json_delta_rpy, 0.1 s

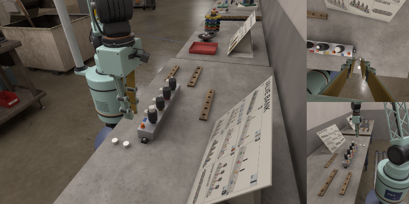R -439 -430 178, -3 0 -100, -100 0 3, 24. Base. Camera -866 -736 582, 72 36 -59, 40 -91 -7

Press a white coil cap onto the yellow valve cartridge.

{"arm": {"position": {"x": 25.3, "y": -5.0, "z": 0.4}, "grip": 0.00}}
